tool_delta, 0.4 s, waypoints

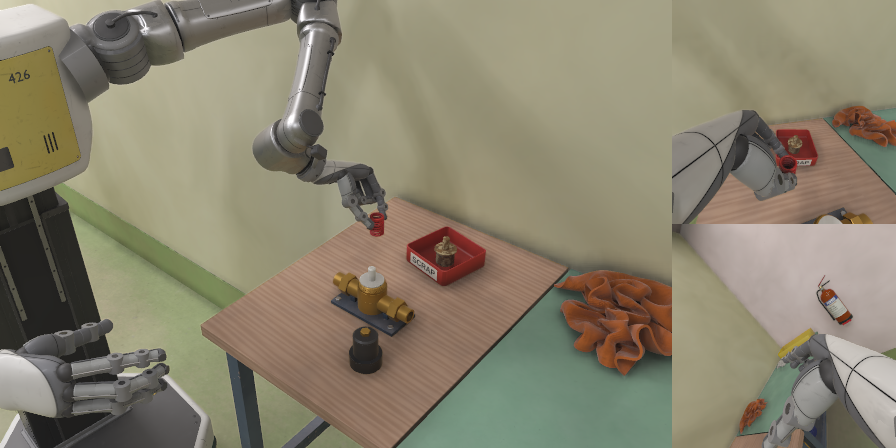R -257 535 577, 71 18 68, 70 -11 -71, 104, tips 9 -10 133, 25 112 135, 7 113 135, -11 113 131. L 51 714 1099, 45 80 -39, -66 0 -75, 10, tips 15 -31 134, 17 -69 135, 7 -47 70, -11 -45 62. Base. Camera 1665, -2 55 83, 100 3 0

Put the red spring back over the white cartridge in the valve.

R500501500 L538565522489500515490t501484495i502516495m500498499r500499499 B500500500
